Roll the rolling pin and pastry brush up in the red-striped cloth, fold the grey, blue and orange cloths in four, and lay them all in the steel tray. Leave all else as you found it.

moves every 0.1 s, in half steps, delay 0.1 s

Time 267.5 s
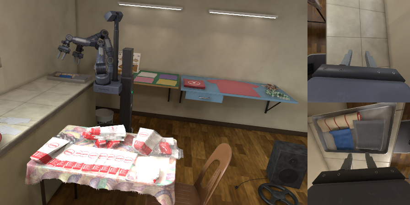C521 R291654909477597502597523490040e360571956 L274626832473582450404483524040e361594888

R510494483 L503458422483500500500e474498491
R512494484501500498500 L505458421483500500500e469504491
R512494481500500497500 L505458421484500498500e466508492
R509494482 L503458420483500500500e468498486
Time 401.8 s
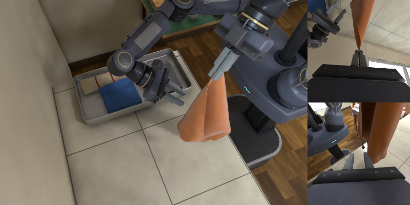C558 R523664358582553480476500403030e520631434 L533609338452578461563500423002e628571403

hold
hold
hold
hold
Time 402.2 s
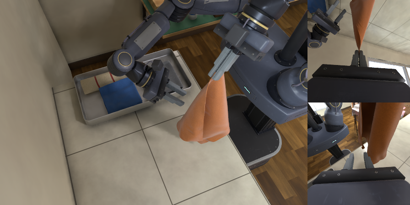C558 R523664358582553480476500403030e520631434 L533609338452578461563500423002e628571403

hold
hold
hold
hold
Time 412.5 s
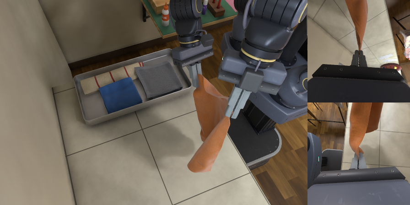C558 R534648363514586451410490457002e544583465 L541613313483592464596507473002e601575394

R516474515509526515500 L507514481509486500500
R515476513512524512500 L506514484510488502500
R514476511513520509500 L505516487511490506500
R513476509513520509500 L505518487512492508500
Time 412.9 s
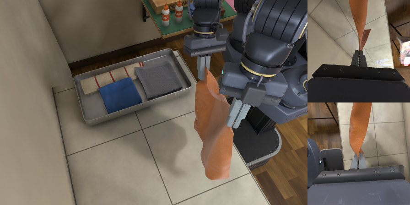C558 R537644365500590457406486470002e555576465 L542617310484594469598510482002e598575390

R512476508512520508500 L505520487510494507500
R514478507514518507500 L505522487510492507500
R514478507514518507500 L502524490511492506500
R514478507513520509500 L502524490511492506500
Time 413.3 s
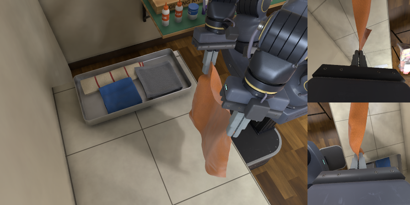C558 R539639366490594467403483482002e560573462 L542622307482595476598516488002e597574385

R513476505513520509500 L504526489510492508500
R512478503514518507500 L505526491510494508500
R513480500514518507500 L503526492511494506500
R511480499514520507500e522494466 L501530493511492506500
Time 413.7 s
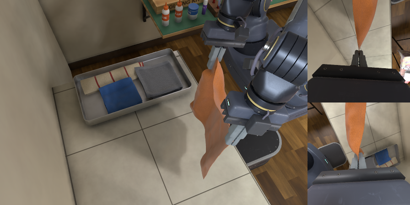C558 R541634367480596479403478494002e563572457 L542628305478596483598521495002e597574381

R511480499512518508500e541488465 L502528495510492507500
R509486500507510506500e536490477 L501516497
hold
L502498504500500500500
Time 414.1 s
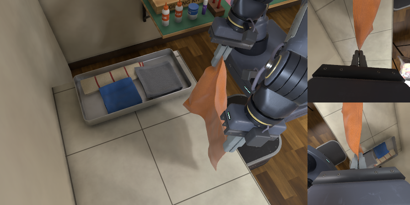C558 R543631367475596486403475501002e570570452 L542632303476596486597524499002e597574379

L502498504
hold
hold
hold
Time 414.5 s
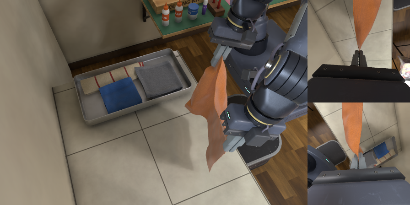C558 R543632367475596486403475500002e569570452 L542632304476596486597524499002e597574379

R503500503
hold
hold
R501498502
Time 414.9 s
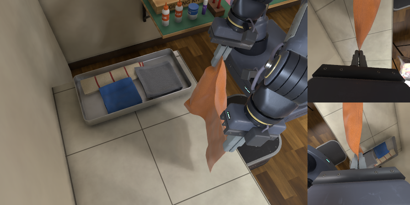C558 R543632367475596486403475500002e569570452 L542632304476596486597524499002e597574379

hold
hold
hold
hold
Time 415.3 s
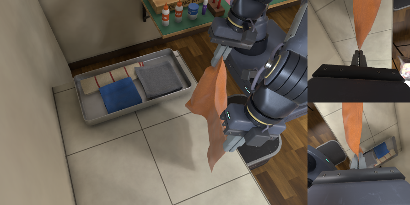C558 R543632367475596486403475500002e569570452 L542632304476596486597524499002e597574379

hold
hold
hold
hold
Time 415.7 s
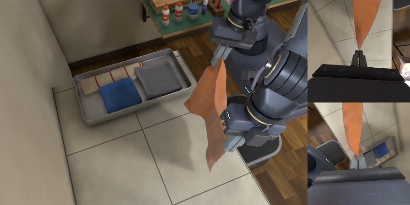C558 R543632367475596486403475500002e569570452 L542632304476596486597524499002e597574379

hold
hold
hold
hold
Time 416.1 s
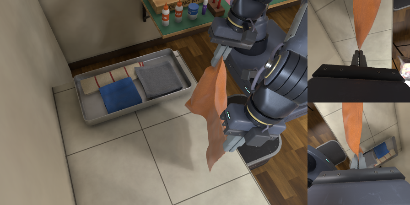C558 R543632367475596486403475500002e569570452 L542632304476596486597524499002e597574379

hold
hold
hold
hold
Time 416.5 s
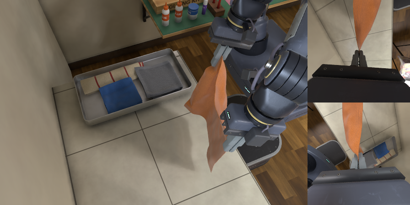C558 R543632367475596486403475500002e569570452 L542632304476596486597524499002e597574379

hold
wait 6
R503506503509504500500 L503506501504500500500
R503514503516506501500e510504460 L503514501508502503500
R503520501521506503500e515506451 L502518499508502503500
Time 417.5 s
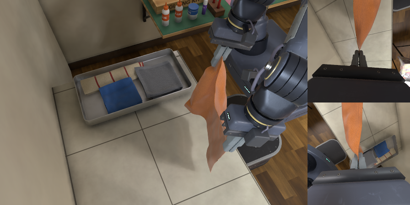C558 R543633367475597493403475501002e570571448 L542634304475596489597525499002e597574377

R503520501521506503500e512508450 L502518499508502503500
R500520504521506501500e507512453 L501520502510502502500
R498522505521506501500e506514455 L502522504510502502500
R498524505521506503500e505514454 L502524504508502503500
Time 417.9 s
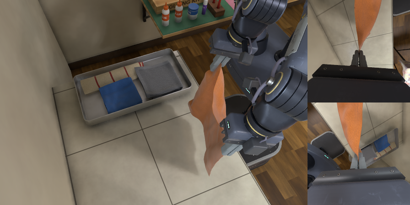C558 R543638367474596509404474501002e572573438 L542638304474596496597526499002e596574373

R498524505519506502500e502514457 L499524503508502503500
R497528503513504500500e501512469 L497526503
R493532503507502501500e499510478 L495532503
R491534504e496508486 L489534505
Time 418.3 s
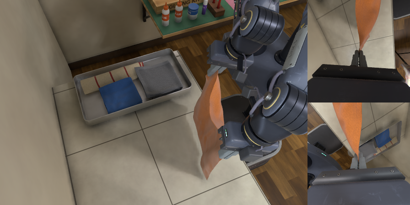C558 R542645367473594520404472501002e573576431 L541645303473596500596527499002e595574371

R486536504502500499500e494508487 L486536504
R482532504502502499500e499508483 L484532503
R480528500502502499500e504508480 L481526502
R481520502 L479518503
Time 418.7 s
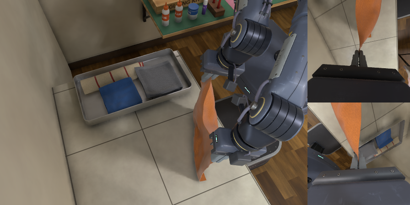C558 R538652368474594522404473501002e573577428 L538652304473596500596527499002e590577370

R477514502 L477512502500500500500
R470512503499500498500 L470512503
R466510503 L466510503499500498500
R464508503499500498500 L464508503
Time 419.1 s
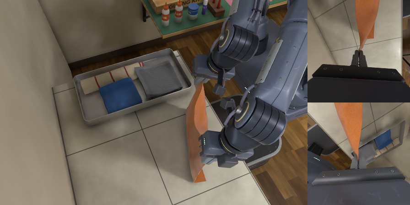C558 R531655368475594522403474501002e570579427 L531655304474597500597526499002e585580369

R461506502 L462506504501500497500
R458504504501500497500 L460504503
R460502503 L459502501499500498500
R475500503 L473500504e475520498
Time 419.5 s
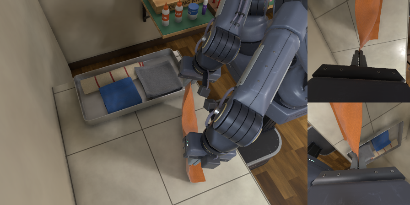C558 R522656368477595523403476501002e565582425 L522657304476597501597524499002e579585368

hold
hold
L503496501
R501500502
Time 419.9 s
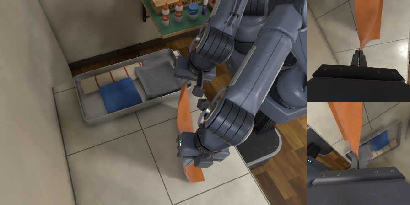C558 R521656368476595523403476501002e565582425 L521657304476597500597524499002e578586368

hold
hold
hold
L501496502
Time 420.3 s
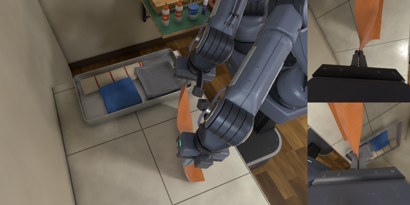C558 R521657368477595523403476501002e565582425 L521657304476597500597524499002e578586368

hold
hold
L502498504
hold
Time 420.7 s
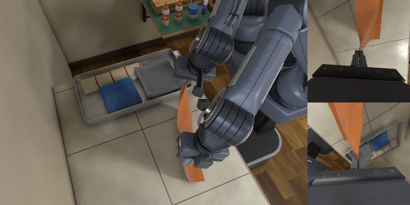C558 R521657368477595523403476501002e565582425 L521657304476597500597524499002e578586368

hold
hold
hold
hold
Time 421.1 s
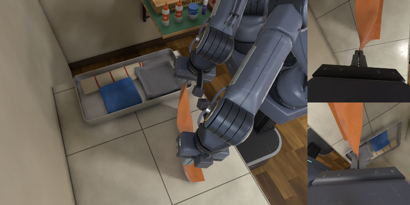C558 R521657368477595523403476501002e565582425 L521656304476597500597524499002e578586368

hold
R482504504499496498500 L495506504500494500500
R463510506499492498500 L492512506501490497500
R457516507499490498500 L486516509501490497500
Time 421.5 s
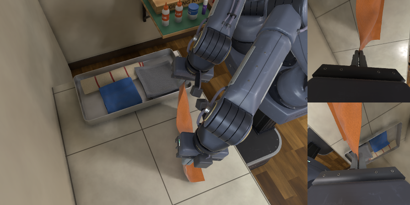C558 R517658368477595522403477498002e563583425 L520658304477597500597523503002e577587369

R459518506497490499500 L485518507499490498500
R460520505497490499500 L485520505499490498500
R462522504499490498500 L482522504499488498500
R463524502499490498500 L479522503499488498500
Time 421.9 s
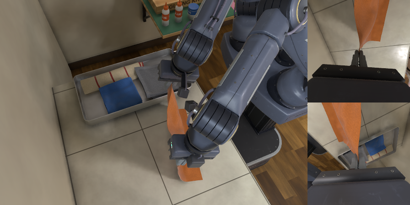C558 R508663369477595519403478490002e558586425 L516663305479598498597522510002e573591370

R462524500499490498500 L479524503499490498500
R462526498499494498500 L476528500
R463530497 L471530498
R463534497 L465534496
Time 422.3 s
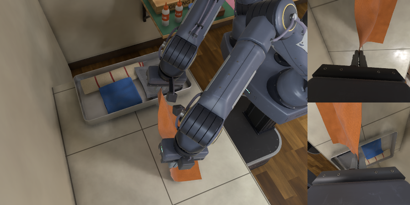C558 R500669368477596518403480486002e553591422 L510669305480598497597520515002e568596369

R465536496 L463536497
R470538496498498501500 L467536495
R474538497 L471536496501500502500
R481538498499500503500 L479538499
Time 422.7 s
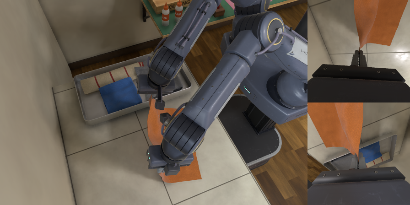C558 R493677367477596517403480485002e548597419 L502677304479598497597521515002e563603365

R486538498500500504500 L487538500500498504500
R492536502500500504500 L489534501499500507500
R495530503499500507500 L494530501499500507500
R508518503497500512500 L508518503498500510500
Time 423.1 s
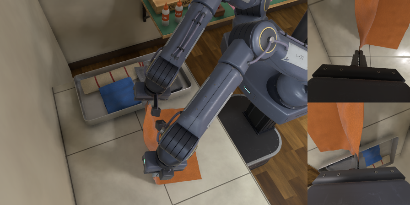C558 R490686367473595517404475486002e547600417 L500686303475597497596525515002e561606364

R524508504496500515500e520478504 L524508504498500514500
R541502507497500517500 L541502507498500519500e525462517
R551504510498500519500 L551502510496500520500
R557508509498500519500 L555506510498500519500
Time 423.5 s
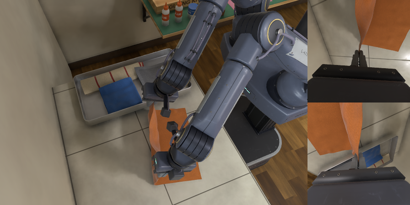C558 R497687368462591515408464486002e555594417 L507687304464593495592537514002e567598367

R557512509498500519500e560474481 L558512511497498517500
R553516509499500516500e569482472 L553516509498498514500
R548518509498500514500e573490466 L548520509498500514500e547460454
R544520508498500514500e575498463 L547526507499500512500e577450400
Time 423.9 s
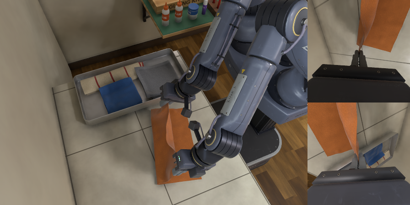C558 R509691369451586513413453487002e569589412 L518691306453588493587547514002e576588362

R538518506499500512500e575506463 L541522507500500509500e600456368
R536518506500500509500e579514461 L535516508500500509500e601476367
R534518506499500507500e575518463 L530514508498500510500e591498383
R529520506499500507500e572524465 L527516510498502510500e579516395
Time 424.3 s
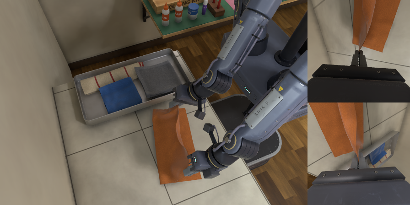C558 R516695370445583513417446487002e586591405 L526696307448585492584553514002e597582335

R528524507498500510500e570530465 L526520508498502510500
R527524505498500510500e567534469 L525520506500500509500
R525526506499500507500e556534474 L523522507500500509500
R523528507500500504500e546536476 L521528508
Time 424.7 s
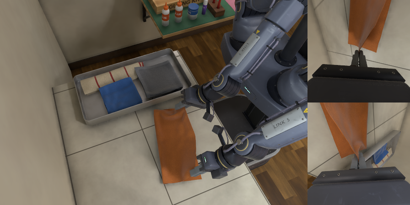C558 R522701371440579512420441488002e601598398 L532701308442581491580558512002e611590316

R518528505e538534478 L516526506500500504500e525538453
R515528504499500503500e535536480 L514528507500500504500e517536461
R511526504500500504500e527532483 L511526506500500504500e515536466
R509522505500500504500e522528485 L508522503e513534470
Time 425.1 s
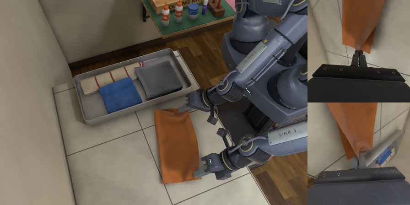C558 R525707372438578512421439488002e608605394 L535707309440579491578561512002e616597307

R505512502e512516492 L503510503e509520481
Re503506497 Le503508492
hold
hold
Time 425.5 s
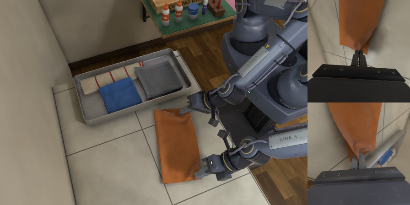C558 R526709372438577512422439488002e610607393 L535709309440579491578561512002e617600305

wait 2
R479486503e493500499 L495492503499500503500
R458472504e486500498 L486486504
R455472503e484500499 L486486504
R466478503498500501500e488502497 L489490505
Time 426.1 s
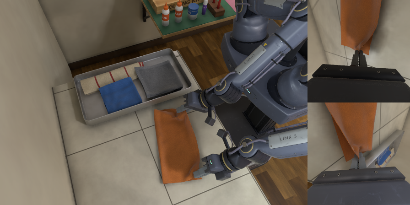C558 R520705372438577512422439488002e607607393 L533707309439579491578562512002e616599306

R477484502e492504497 L495492503
R485490500e497504497 L496494502
R495498503e502510495 L499498503
R502504504e508512494 L502500504
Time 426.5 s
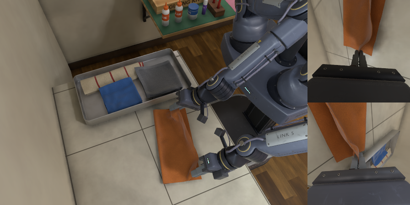C558 R515703372438577511422439488002e606608392 L532706309439579491578562512002e615598307

R509512505e515516493 L506504504
R516518506e516518492 L509506505
R523524507e527524492 L511510504
R527526505e533530491 L512510503
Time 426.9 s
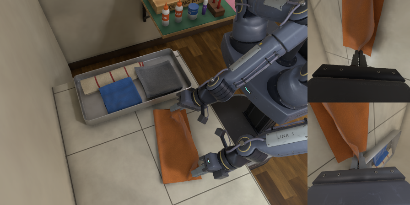C558 R518707373437577511422438489002e610612391 L533708310439579491578562512002e616600305

R518516505 L508506503
R508504503
hold
hold
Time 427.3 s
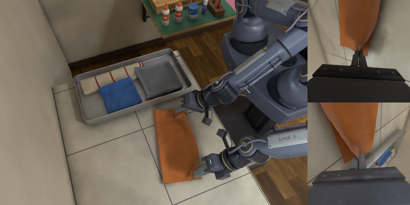C558 R520709373437577511422438489002e613614390 L534709310439579491578562512002e617601304

R501498502500500500518 L501498502498500501518
R503498501 L503498503
R503500503
R503500503
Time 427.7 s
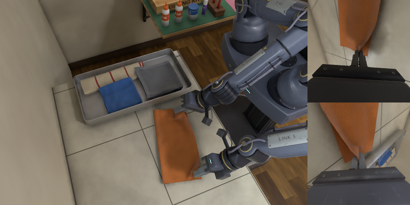C558 R521709373438577512422439488009e613614390 L535709310439578490578562512016e617601304

R503498503 L503498501
R503498503
R503498503 L503496503
R506498504 L503496503
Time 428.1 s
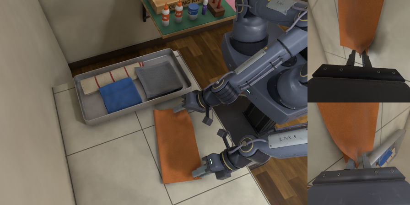C558 R521709373437577511422439488020e614614390 L535709310439578490578562512020e617601304

R513494505 L510494502
R520490506 L517492503
R530486508 L524488504
R536484510 L527486505
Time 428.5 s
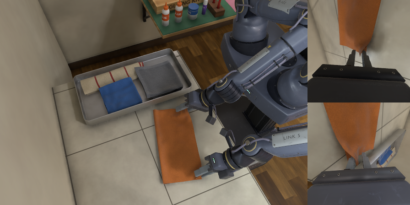C558 R525708374437577511422438488020e618613392 L538708310439578490577562512020e621600304

R534480511 L526482503
R530480513502498499522 L522480501501500497522
R522480510504490494500 L516482497506492493500
R517480508505480487500 L512482497511484490500
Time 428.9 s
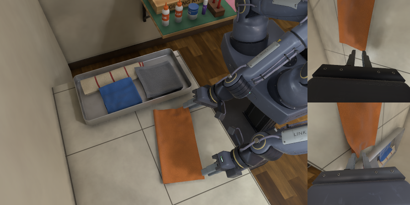C558 R532703375438578510421440485020e622608396 L543704310441580490579560515022e623594308

R514480507504476485500 L509480496513480490500
R513478505504476485500 L511476495512480488500
R514476507507476486500 L511474495512480488500
R510474508507476486500 L508472494513480490500e447454586
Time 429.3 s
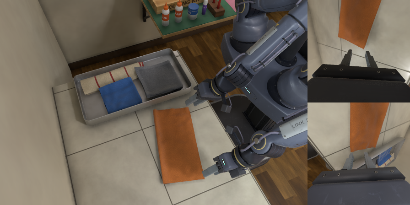C558 R534699376446584503420450468042e615595403 L545700308449586490580551532042e615583323

R512472508504476485500 L510472493513480490500e451464584
R510472507504478485500 L511470495512480488500e458472577
R508470507506476484500 L510466493512480488500e467480571
R506468508506476484500 L510466493512480488500e472486559
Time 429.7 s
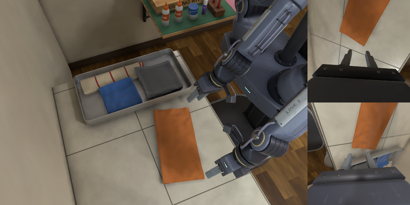C558 R536692378458591497422462450042e605584413 L547692306459591493577539550042e606576340

R505466511506476484500 L510466493512480488500
R505466511505476487500 L510464493512480488500
R502478508503484492500 L507476497507486490500
R502492504 L504490498
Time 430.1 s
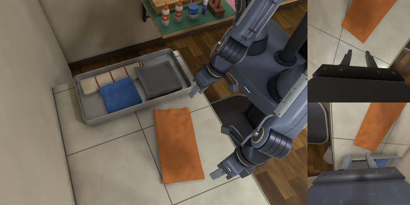C558 R537687379466594495427470438042e597577422 L548687305466594495573530561042e603574349

hold
hold
R487494501507474497500 L495494504508474498500e474504525
R474490501516446492500 L488490508515446495500
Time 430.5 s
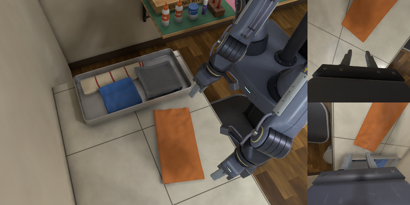C558 R536686379467594494432472432042e594576423 L548686305467594494568528568042e601574351

R466490503518436492500 L485490509518436492500
R469492499518434492500 L488492508520434491500
R472492497518436492500 L493492508519434493500
R471492496518436492500 L495492509519434493500
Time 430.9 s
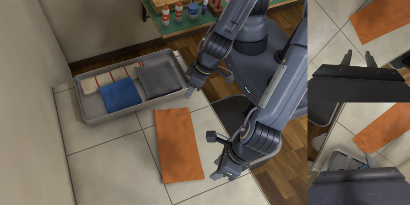C558 R529685378476597494471487405042e578575429 L545685306476597494529513595042e590578362

R471494496518434492500 L498494510519434493500
R473498495518434492500 L500498509518436492500
R473500490515432493500 L500498509515432493500
R473500488511428495500 L502498508511428495500
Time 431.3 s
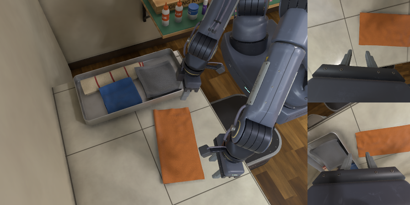C558 R523684377484599497520500402042e565579431 L545684308484599497480500598042e582583369

R471498489509426496500 L506498508509426496500
R473498488509426496500 L508498507511426495500
R473500488509424496500 L509500509512424497500
R472500487509424496500 L510500511509426496500
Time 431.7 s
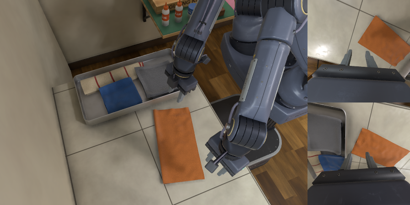C558 R516684374490599497570505428042e555583433 L546684309488599497430494571042e575588376

R472498487509426496500 L512498512509426496500
R472498487509426496500 L511498515511426495500
R470502483505428497500 L510502517509430496500
R468504478501430497500 L510504522507432497500
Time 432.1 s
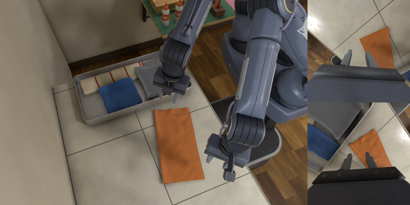C558 R509684370494600499597505477042e546590433 L548684312493600499403493524042e571593382

R469508472498432496500 L512508532507432497500
R469512466498432496500 L512510536507430497500
R471514465498432496500 L510514540507430497500e486532542
R477516464500430496500 L506518541507430497500
